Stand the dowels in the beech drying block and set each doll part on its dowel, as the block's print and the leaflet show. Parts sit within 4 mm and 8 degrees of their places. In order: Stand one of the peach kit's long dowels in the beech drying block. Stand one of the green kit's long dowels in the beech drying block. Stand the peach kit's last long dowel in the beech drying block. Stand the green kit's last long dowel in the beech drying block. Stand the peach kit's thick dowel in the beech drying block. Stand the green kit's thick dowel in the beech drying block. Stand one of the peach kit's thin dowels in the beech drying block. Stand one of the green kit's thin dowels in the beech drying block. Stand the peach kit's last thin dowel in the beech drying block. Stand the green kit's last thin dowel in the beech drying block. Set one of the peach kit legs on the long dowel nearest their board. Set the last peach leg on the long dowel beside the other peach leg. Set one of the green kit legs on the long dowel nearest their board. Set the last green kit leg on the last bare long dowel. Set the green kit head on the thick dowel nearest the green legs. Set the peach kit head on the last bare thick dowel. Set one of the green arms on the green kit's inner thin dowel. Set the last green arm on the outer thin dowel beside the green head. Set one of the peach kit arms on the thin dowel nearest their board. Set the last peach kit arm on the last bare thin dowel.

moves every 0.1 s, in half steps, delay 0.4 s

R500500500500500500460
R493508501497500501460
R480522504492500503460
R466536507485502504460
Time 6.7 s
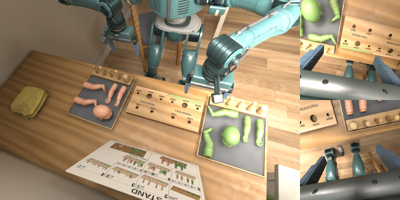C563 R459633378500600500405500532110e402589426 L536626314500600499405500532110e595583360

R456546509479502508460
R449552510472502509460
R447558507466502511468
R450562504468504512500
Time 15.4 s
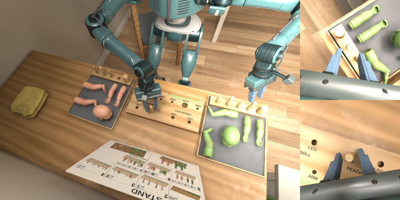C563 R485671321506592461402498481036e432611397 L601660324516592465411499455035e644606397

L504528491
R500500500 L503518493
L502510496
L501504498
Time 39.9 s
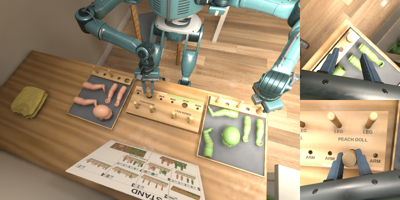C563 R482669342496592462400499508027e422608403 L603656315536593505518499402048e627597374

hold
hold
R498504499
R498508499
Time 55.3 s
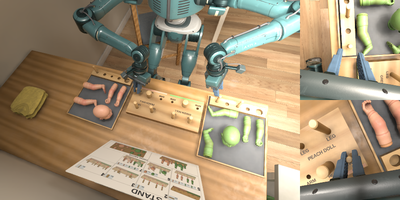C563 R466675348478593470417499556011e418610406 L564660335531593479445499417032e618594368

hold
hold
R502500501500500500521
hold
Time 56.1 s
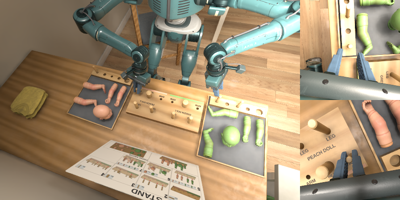C563 R466675348478593470417499556014e418611406 L564660335531593479445499417032e618594368

R499494502 L502504501
R504478506 L505514498
R508462510 L510528493
R509456513 L511538490
R508462512 L513544491
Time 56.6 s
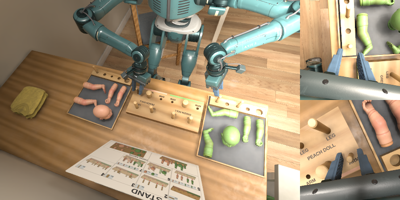C563 R466675348478593470417499556032e418611406 L564660335531593479445499417032e618594368

R504478506 L513540491
L512534492e504510500
L509524495e500500500
L506516496e502502501
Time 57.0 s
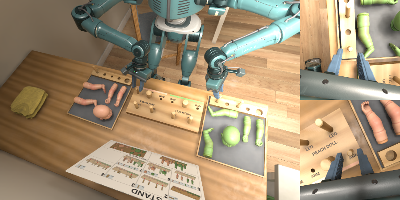C563 R468668350478593470417499556032e417607406 L566666334531593479445499417032e618596368

L503508499e502504501
R500498500
L500500500
hold
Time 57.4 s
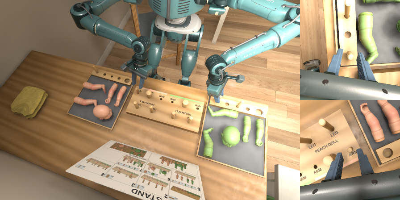C563 R468665351478593470417499556032e417605406 L568672332531593479445499417032e619598367

L500500500499500502468
L500500500
hold
hold
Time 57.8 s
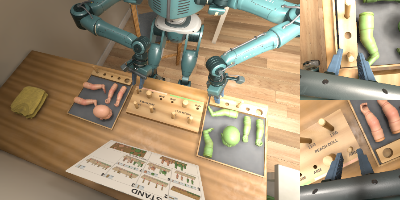C563 R468666351478593470417499556032e417606406 L569674332531593479445499417032e619599367

hold
hold
hold
hold
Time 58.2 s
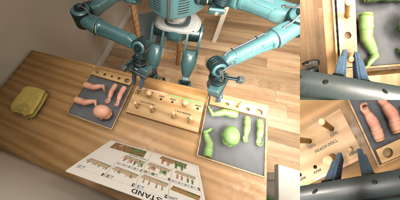C563 R468666351478593470417499556032e417606406 L569674332530593478445499417011e619599368

R481496513500502500500 L500484500
R462492527500506500500 L498466499
R442488540500512500500 L490450502500504500500
R432482548500516500500 L478440501500508500500
R423478553500518500500 L453434501500512500500
R418476560499520502500 L431434502501518498500e455464478
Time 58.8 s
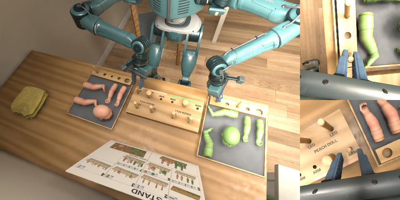C563 R467665352478593470417499556032e416605407 L569673332530593478445498417011e620598368

R415474562499524502500 L414444501501522498500e436460471
R416474561500524500500 L405460501500524500500e430468471
R416476561500526500500 L399476500499526502500e425478471
R414480560502526501500 L396486501499528502500
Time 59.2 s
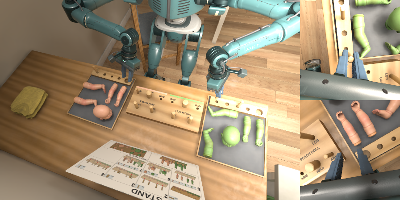C563 R455662360476593472423499564032e405603419 L565662332529593477441498419011e618594368

R412486559502528501500 L396500501500528500500
R411494556499528502500 L397516500500526500500
R420508547499524502500 L408534500499524502500
R431520537500520500500 L418546502499522502500e428518485
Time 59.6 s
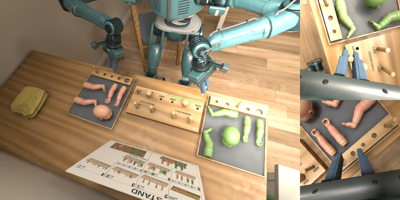C563 R434656376470592476437500578032e394602437 L543651332524593472427499432011e603587361

R452528520502514501500 L442552502500516500500e448520490
R471530507 L465550500500510500500e468524492
R487520499 L486540498501506503500e485520495
L496528498
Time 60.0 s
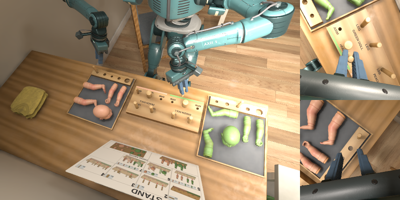C563 R416655388466592482453500588032e389604456 L522654333519593468415499448011e585588356

L500514500
hold
hold
hold
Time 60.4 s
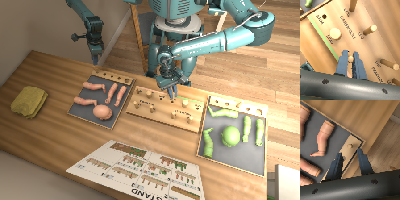C563 R408661390465592485459499591032e388606462 L513664333516593467411499455011e576593354

L502502501
L502506501501500498500
L500512500
L500512500
L500512500
L500512500
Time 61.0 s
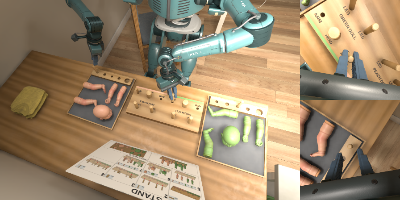C563 R408661390464592485459499591032e388606462 L513666333515593467410498456011e577594354

L500512500
L500512500
L500512500
L500510500
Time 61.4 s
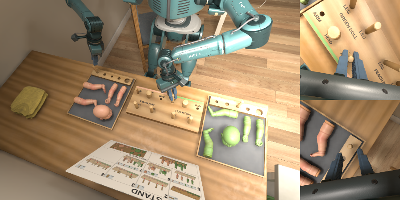C563 R408661390464592485459499591032e388606462 L513668333516593467410499456011e576595354

L500510500503500499500
L500512500
L500512500
L501512503
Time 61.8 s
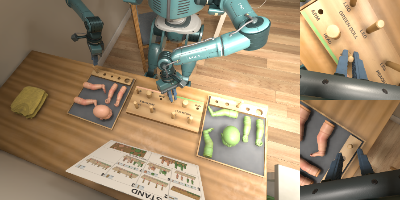C563 R409661390464592485459499591032e388606461 L513671333516593467410499456011e575597353

L501508503
hold
hold
L500502500503500499521
